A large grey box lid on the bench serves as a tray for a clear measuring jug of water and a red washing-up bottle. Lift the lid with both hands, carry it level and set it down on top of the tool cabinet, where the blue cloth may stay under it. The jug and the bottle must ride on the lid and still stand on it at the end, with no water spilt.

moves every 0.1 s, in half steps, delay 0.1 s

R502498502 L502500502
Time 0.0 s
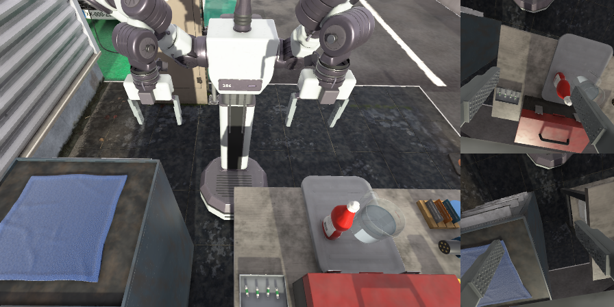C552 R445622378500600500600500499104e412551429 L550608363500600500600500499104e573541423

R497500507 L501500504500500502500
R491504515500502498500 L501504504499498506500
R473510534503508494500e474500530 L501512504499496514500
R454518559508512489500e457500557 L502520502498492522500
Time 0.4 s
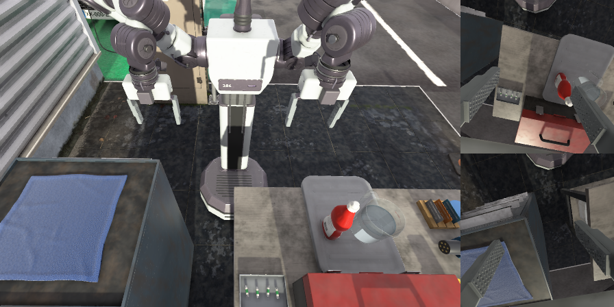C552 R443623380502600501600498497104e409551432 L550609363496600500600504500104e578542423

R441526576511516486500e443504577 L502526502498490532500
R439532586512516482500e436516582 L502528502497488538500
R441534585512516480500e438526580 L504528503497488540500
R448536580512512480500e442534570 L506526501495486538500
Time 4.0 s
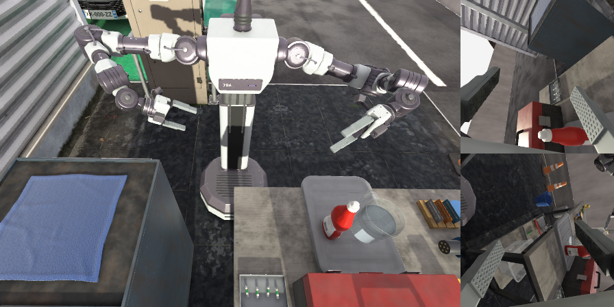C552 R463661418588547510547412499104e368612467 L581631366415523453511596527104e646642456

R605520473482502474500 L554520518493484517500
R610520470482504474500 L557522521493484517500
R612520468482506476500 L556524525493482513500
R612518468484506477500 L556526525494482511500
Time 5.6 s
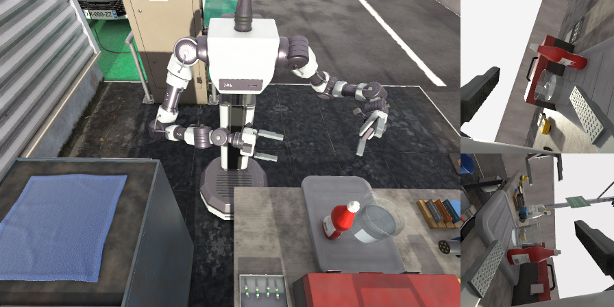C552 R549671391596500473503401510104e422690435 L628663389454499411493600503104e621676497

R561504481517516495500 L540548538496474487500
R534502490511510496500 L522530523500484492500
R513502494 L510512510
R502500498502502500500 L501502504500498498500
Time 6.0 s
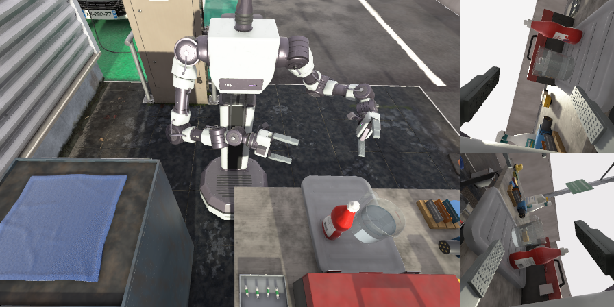C552 R561672388593500464500400501104e439697437 L635672396468500405500600500104e612679505

hold
hold
hold
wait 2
R497498504 L495496503
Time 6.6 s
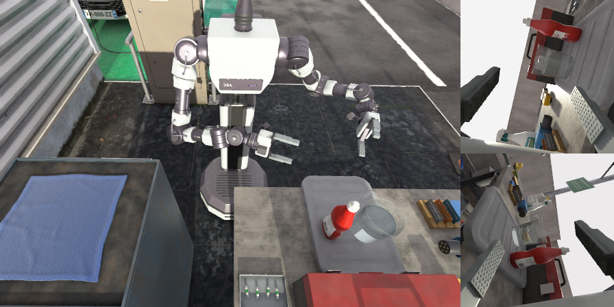C552 R561672388593500463501400500104e440697437 L636672396468500405500600500104e612679506

R495498503
hold
hold
hold
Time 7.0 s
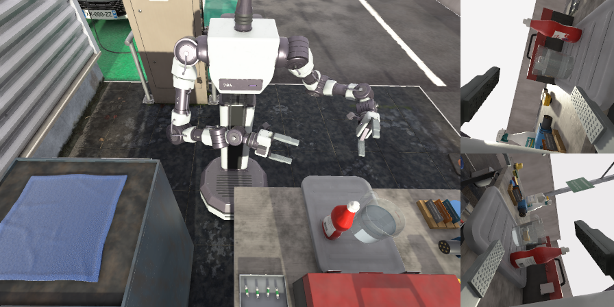C552 R560672388593500463501400500104e440697437 L635672396468500405500600500104e612679506

hold
R498508502e499506496 L498506502e502508502
R497522504e499520496 L498520502e502522502
R497538504e500538498 L498536502e500538500
R500548502e502546502 L498548502e500546500
R500556502e501548504 L498556502e498548500
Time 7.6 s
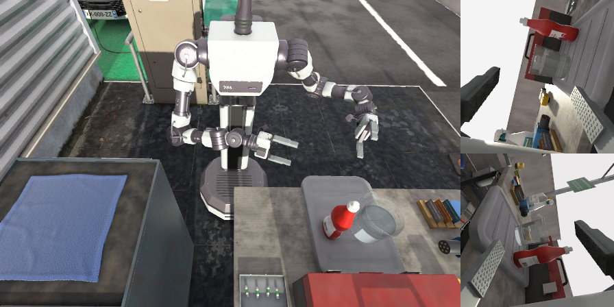C552 R560678388593501463501400500104e439703437 L635678396468500405500600500104e612686506

R498550502e501546504 L498550502e500546500
R497544504e500546500 L498544502e500544500
R498542502e502544498 L497540504e500544500
R498542502e502544498 L497542504e500544500
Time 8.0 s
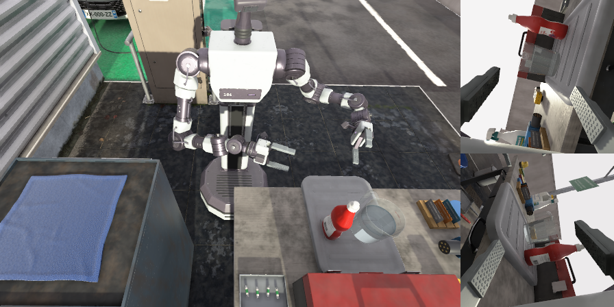C552 R560687388593500463500400500104e439710438 L635687396468500405500600500104e612693506

R498544502e502546500 L498542502e500544498
R498540502e502544498 L498540502e502544498
R498540502e500544498 L500540502e502544498
R498538502e501544496 L500538502e502544500
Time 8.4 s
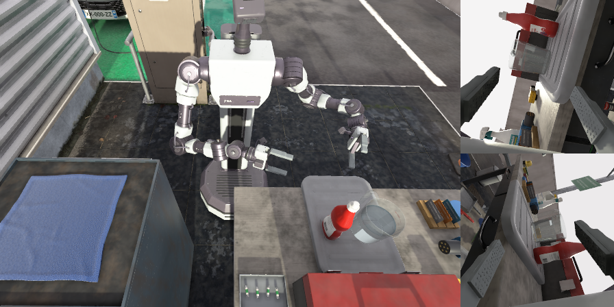C552 R560697388593500463501400500104e439721438 L635697396468500405500600500104e612704506

R498528502e501542492 L498528502e504542501
R500514502e503526493 L498514502
hold
hold
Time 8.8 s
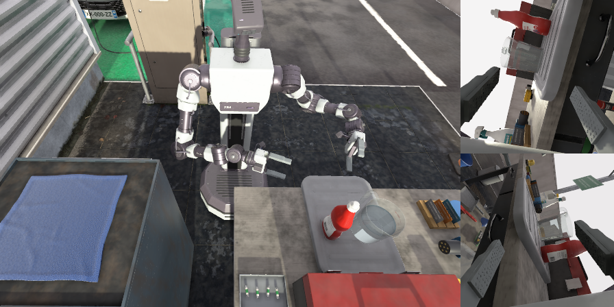C552 R561702388593500463500400500104e439727436 L635702396468500405500600500104e612709506

hold
hold
R502504498500500500460 L501502496500500500460
R509508496500500500460 L506506491500500500460
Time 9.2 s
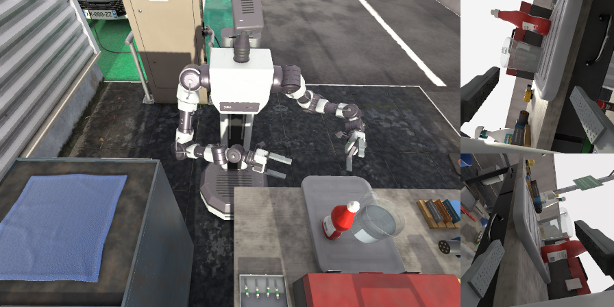C552 R561702388593500463500400500104e440727437 L635702396468500405500600500104e612709506

R522516492500500498460 L516516479500500500460
R535524488500500498460 L524524470500500500460
R541530485500500500460 L527528462500500500460
R544528484500500500467 L526528460500500500465
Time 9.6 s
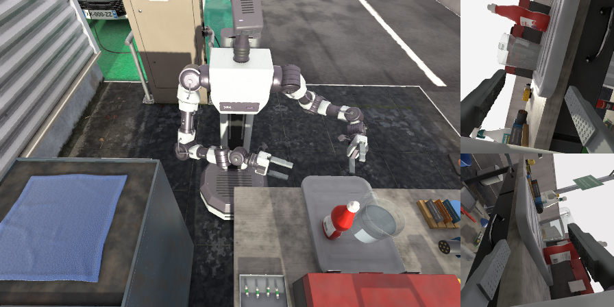C552 R566706386593500463500400500075e446728436 L639706391468500405500600500077e617709500

R544524482 L516524456
R546518480 L509518453
R548510481 L497510451
R546502482 L489504453
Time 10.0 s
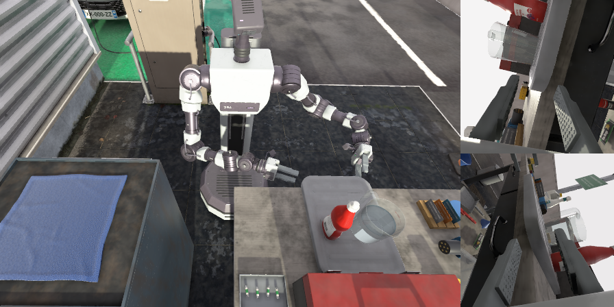C552 R574711382593500463500400500046e452728435 L642710383468500405500600500046e620708494

R537500487 L485500461
R528498491 L487496471
R517498495 L491496482
L495498493
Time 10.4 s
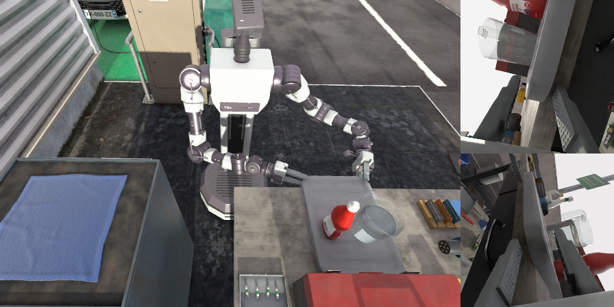C552 R583711378593500463500400500046e462726432 L640711374468500405500600500046e620710488

R500500500
L498498502
R500498502498500500460 L498498502500500500460
R498498502498500500460 L498496502500500500460
R498498502500500500460 L498496502500500500460
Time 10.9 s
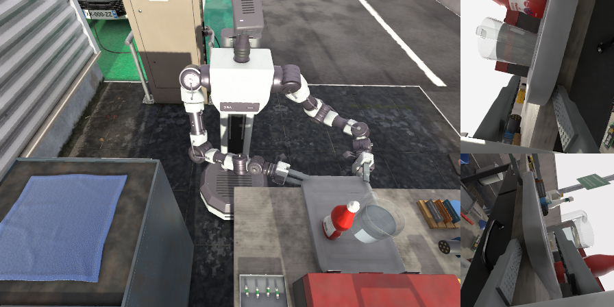C552 R584711378593500463500400500044e462726432 L640711373468500405500600500043e620710487

R498498502500500500460 L498496502500500500461
R498496502500500500500
hold
hold
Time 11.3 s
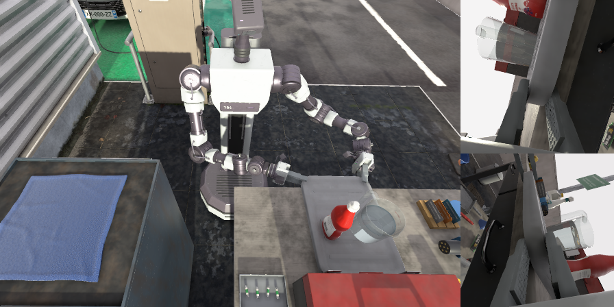C552 R584711378593500463500400500023e462726432 L640711373468500405500600500023e620710487

hold
hold
hold
hold
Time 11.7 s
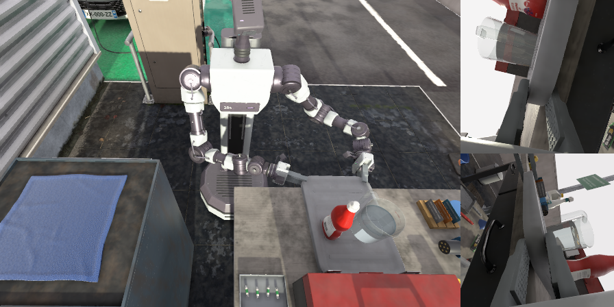C552 R584711378593500463500400500023e462726432 L640711373468500405500600500023e620710487

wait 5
R497494504
hold
hold
R497494504
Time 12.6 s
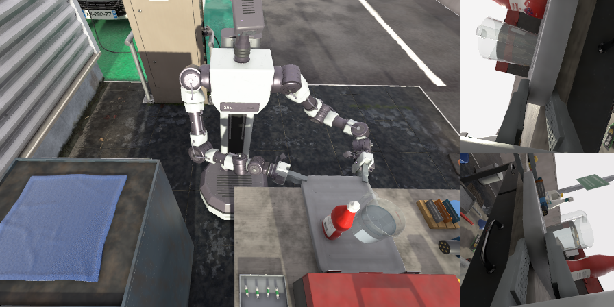C552 R584711378593500463500400500023e462726432 L640711373468500405500600500023e620710487

hold
hold
R497494506 L497498506
R496494509e497498495 L496498509
R492494521 L494498521
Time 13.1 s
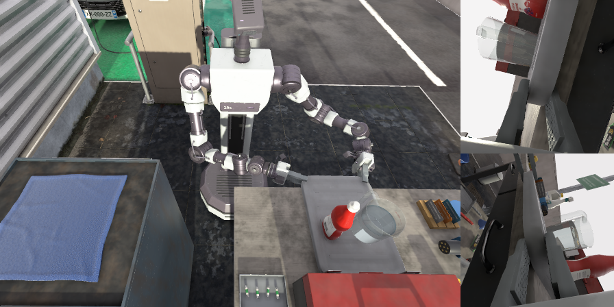C552 R584711378593500463500400500023e462726432 L640711373468500405499600500023e620710488

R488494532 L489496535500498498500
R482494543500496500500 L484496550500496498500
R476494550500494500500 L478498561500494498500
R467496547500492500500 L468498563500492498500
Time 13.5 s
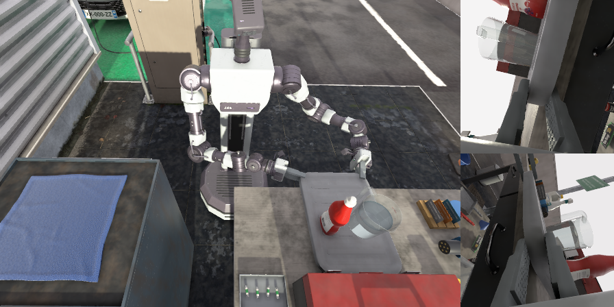C552 R582711384593500464500400500023e458728436 L638711380469500405499600500023e615712495

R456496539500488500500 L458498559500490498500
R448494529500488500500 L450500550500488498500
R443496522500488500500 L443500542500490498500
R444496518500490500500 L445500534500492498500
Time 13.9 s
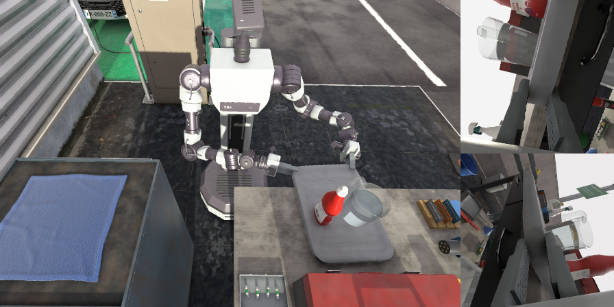C552 R573711391596500471500400501024e447728437 L630711391477500403500600500023e601717506

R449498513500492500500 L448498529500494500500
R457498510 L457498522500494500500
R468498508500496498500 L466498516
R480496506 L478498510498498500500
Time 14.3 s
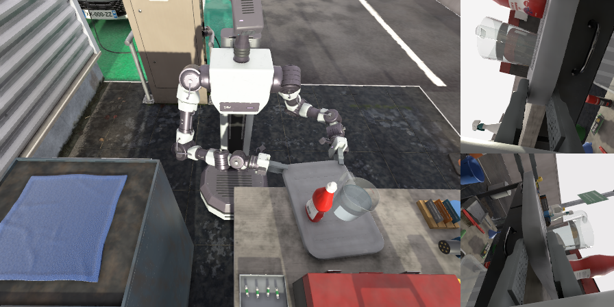C552 R564711393597501476501400500026e438726437 L620711396481501402500600501025e590719511

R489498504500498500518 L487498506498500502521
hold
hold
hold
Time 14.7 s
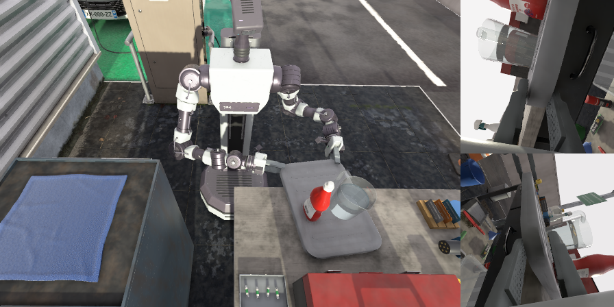C552 R562710394597500477500400500031e437726436 L618711397482500402500600500025e589720511

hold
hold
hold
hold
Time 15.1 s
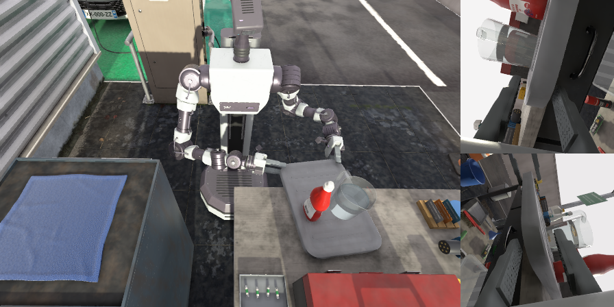C552 R562711394597500477500400500046e437726436 L618711397482500402499600500046e589720511

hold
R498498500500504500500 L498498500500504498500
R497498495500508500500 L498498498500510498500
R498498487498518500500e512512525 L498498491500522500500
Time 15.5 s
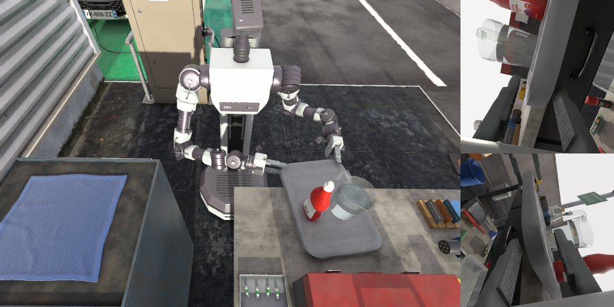C552 R562711394597501475500400500046e437726437 L618711396480500402500600500046e591719511

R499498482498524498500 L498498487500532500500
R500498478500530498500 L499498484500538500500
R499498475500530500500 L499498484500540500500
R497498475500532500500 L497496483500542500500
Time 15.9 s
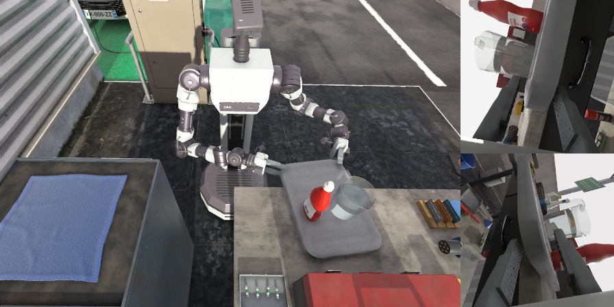C552 R562711390591500460500400500046e443730446 L618711393459500409500600500046e609712505

R495500475500532500500 L495496483500542500500
R497500475500532500500 L497498483500540500500
R497498475500532500500 L499498484500540498500
R496498477500528500500 L499498486500536498500
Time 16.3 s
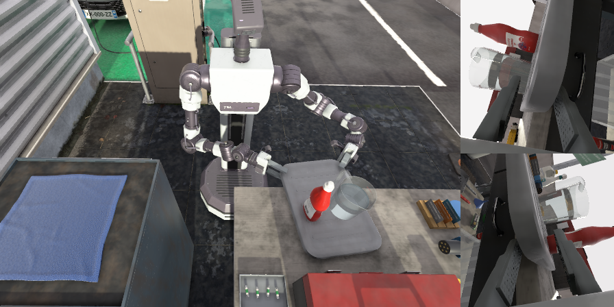C552 R562711384581500441500400500046e453734457 L618711390435499424499600500046e628700492

R495500481500526500500 L498498487500532500500
R495498485500522500500 L496498489500528500500
R496496489500518500500 L500496492500522498500
R498498489500514500500 L499496494500518498500
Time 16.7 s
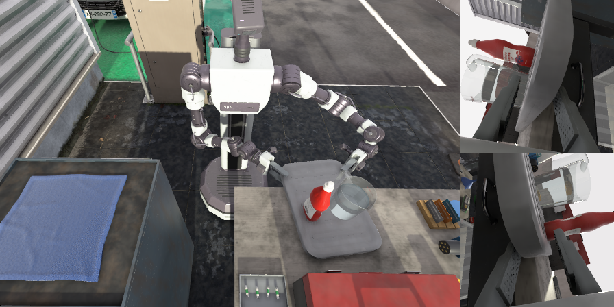C552 R561711380570500428500400500046e463735465 L618711387420499440499600500046e640686477

R498498491500512500500 L499498496500514500500
R497498493500510498500 L499498496500514500500
R497498493498510498500 L498498498500512498500
R497498493498508500500 L498496498500512498500
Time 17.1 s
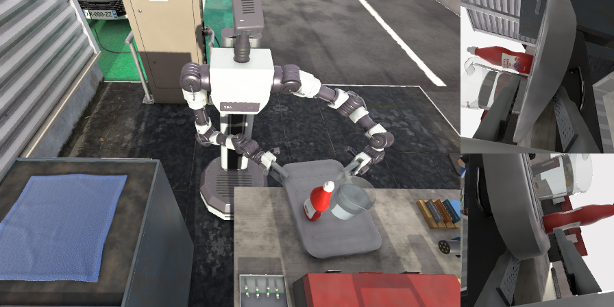C552 R561711378565501424500400500046e467734467 L618711386415499448499600500046e644680470

R497498495500508500500 L498498500500510500500
R497496495500508500500 L498498498500510500500
R497498495500508500500 L498498498500510500500
R497498495500508500500 L498496498500510500500
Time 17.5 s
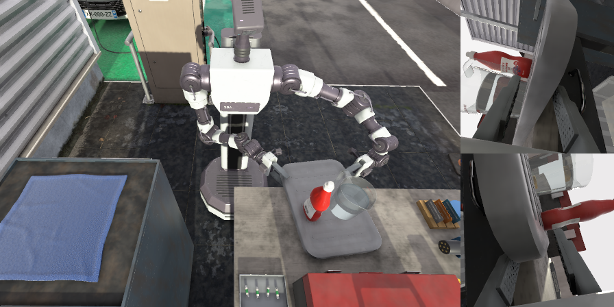C552 R561711377560500420500400500046e470734469 L619711385411500454500600500046e646673464

R497498495500508500500e520496502 L498498500500510500500
R499498496500508500500e515498495 L498498500500510498500
R499498496500508500500e510498490 L498498500500508498500
R498498498e505498487
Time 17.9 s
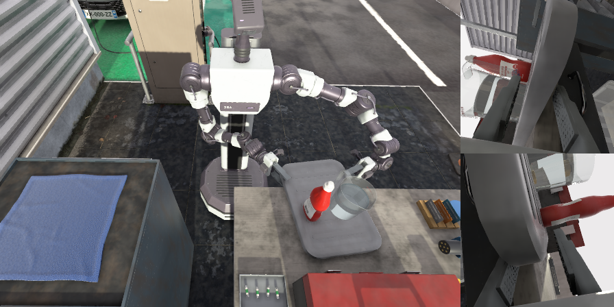C552 R561711375555500417500400500046e474733470 L619711384408500462500600500046e647668458

Re501500486 L496498501500502500500
L495498503500502500500
hold
hold
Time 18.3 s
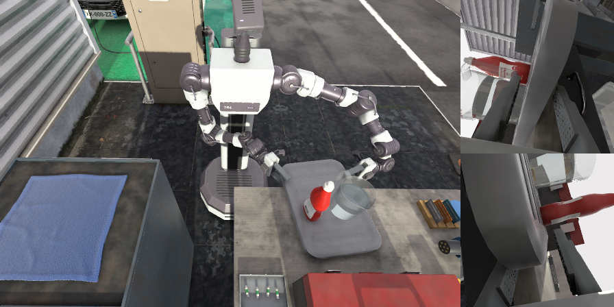C552 R561711375554500416500400500046e473733468 L619711384407500463500600500046e647668458

hold
hold
hold
R498500502
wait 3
R502498502
R506498503500500500460 L497496504500500500460
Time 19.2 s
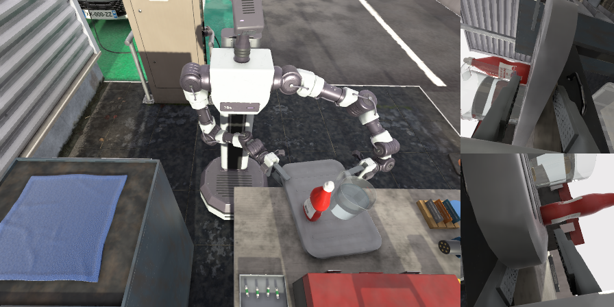C552 R561711375554500416500400500046e473733468 L619711384407500463500600500046e647668458

R506498503500500500460 L497496504500500500460
R502498502500500500460 L497496504500500500460
R498498502500500500463 L495498503500500500460
R498498502
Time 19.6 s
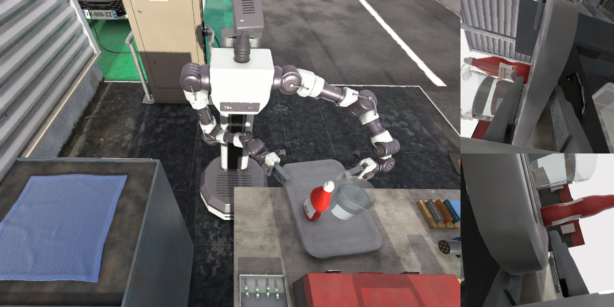C552 R562711375554501416501400500025e474733468 L619711384407500463500600500027e647668458

hold
hold
hold
hold
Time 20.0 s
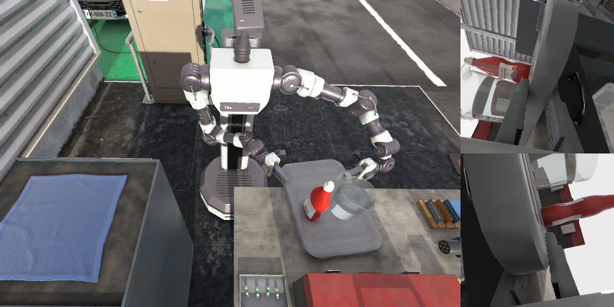C552 R562711375554500416500400500023e474733468 L619711384407500464500600500023e647668458

hold
hold
R498496502498500500500 L497496504498500500500
R498494502
R498492502496500499500 L497494504496500497500
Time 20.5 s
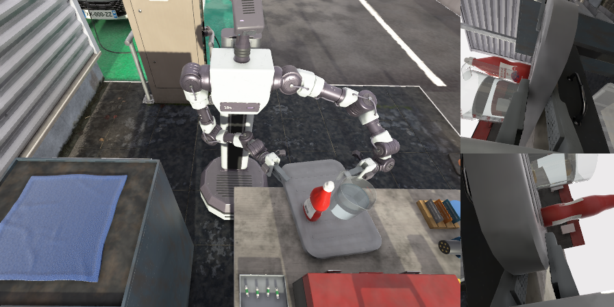C552 R562711375554500416500400500023e474733468 L619711384407499463499600500023e647668458

R498488502494500499500 L495490503494500497500
R498482502492500499500 L495486503493500497500
R497478504 L495480503491500496500
R497474504490500498500 L497476504
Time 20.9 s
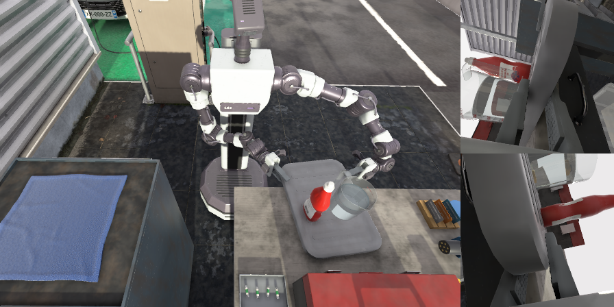C552 R562710375554501416500400499023e475733468 L619710383407499463499600500023e647668458

R497470504488500498500 L497474506
R497470504e495500481 L495474505
R497474504e491500474 L495476505
R497474504e492500478 L495480505
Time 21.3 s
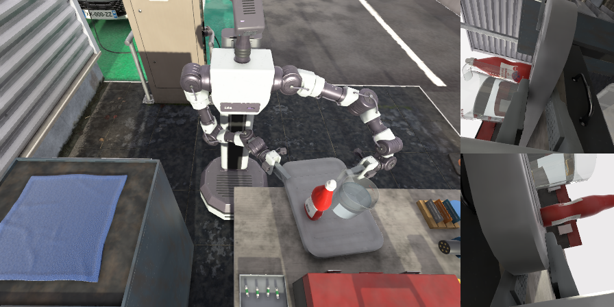C552 R562707375554500416500400500023e475733467 L619707384407499463499600500023e647666459

R497478504 L495484505
R497482504 L495488505
R497488504486500497500 L495492505491500496500
R497488504484500497500
